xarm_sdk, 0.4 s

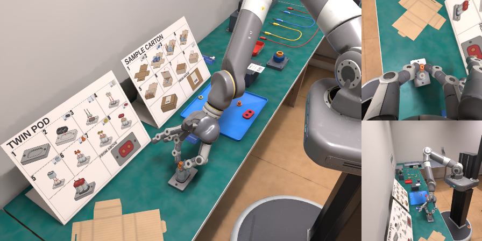R 489 136 101, 34 48 -81, 86 -50 7, 8, tips 0 -16 176, 30 111 167, 0 15 178, -30 114 166. Camera 289 750 880, 23 -69 -68, -95 -31 -1
arm.set_servo_cartesian([488.6, 136.5, 101.3, 174.7, -35.7, 63.2])
arm.set_gripper_position(43)
arm.move_thumb(0.0, -16.0, 175.8)
arm.move_index(30.3, 110.7, 167.3)
arm.move_middle(0.0, 15.0, 177.9)
arm.move_ring(-30.3, 113.6, 166.3)

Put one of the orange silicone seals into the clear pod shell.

arm.set_servo_cartesian([489.7, 136.7, 89.9, 174.7, -35.7, 63.2])
arm.set_gripper_position(0)
arm.move_thumb(0.0, -12.4, 174.4)
arm.move_index(30.3, 110.8, 167.3)
arm.move_middle(0.0, 10.2, 176.2)
arm.move_ring(-30.3, 117.1, 163.4)
